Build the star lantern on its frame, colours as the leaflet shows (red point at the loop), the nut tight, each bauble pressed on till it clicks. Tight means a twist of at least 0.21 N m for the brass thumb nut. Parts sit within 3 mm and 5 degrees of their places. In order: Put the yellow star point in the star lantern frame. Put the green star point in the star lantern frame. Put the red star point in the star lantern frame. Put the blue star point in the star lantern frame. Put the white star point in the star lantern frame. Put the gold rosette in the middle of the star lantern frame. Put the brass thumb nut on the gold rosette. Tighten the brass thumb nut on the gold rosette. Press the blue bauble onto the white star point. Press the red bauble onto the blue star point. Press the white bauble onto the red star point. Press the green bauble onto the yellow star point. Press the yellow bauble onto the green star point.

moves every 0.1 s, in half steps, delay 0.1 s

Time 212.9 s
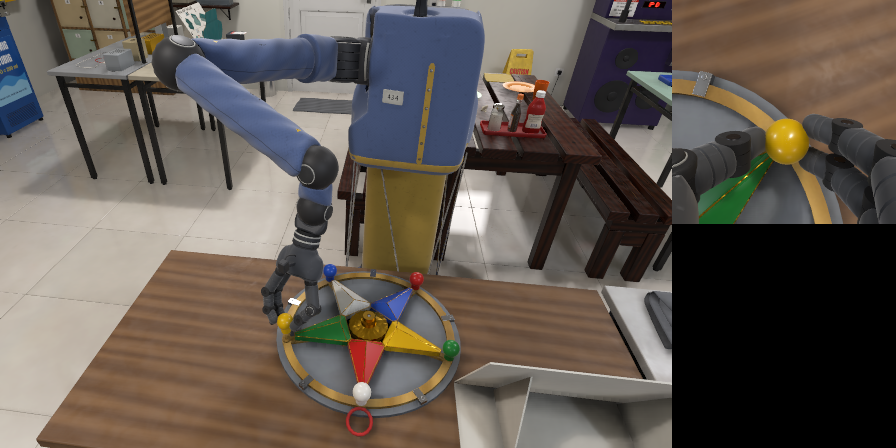C535 R473689423476590463417500555026t500475676i515524678m485523678e412570510

R501504502
R503508500
R503508500
R501508502
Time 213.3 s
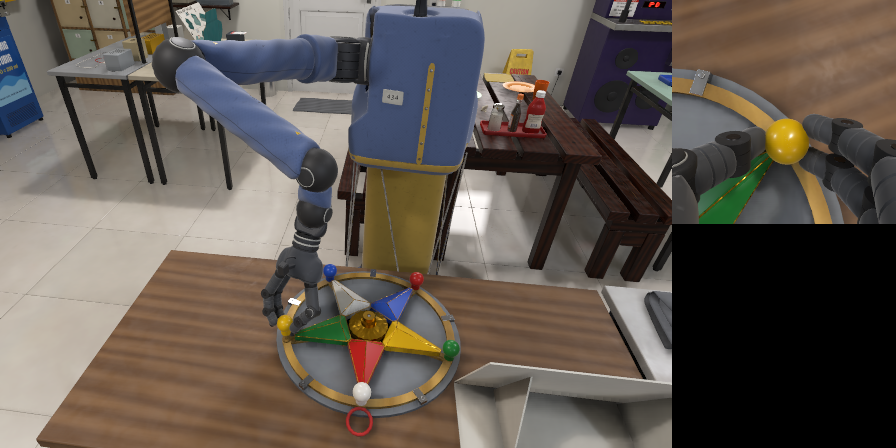C535 R473691423476590463417500555026t500475676i515524678m485523678e412571510

R501506502
R503506500
R503508500
R502508503
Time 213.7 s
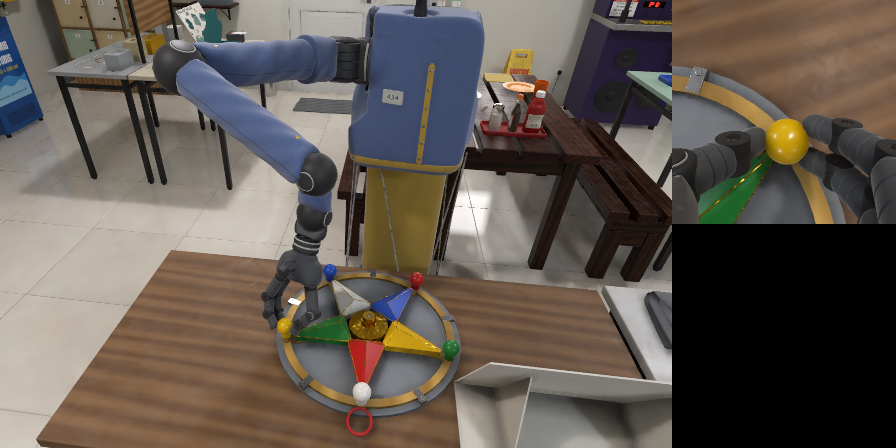C535 R473693423476590463417500555026t500475676i515524678m485523678e412572509

R502508503
R503508500
R503508500
R502508503
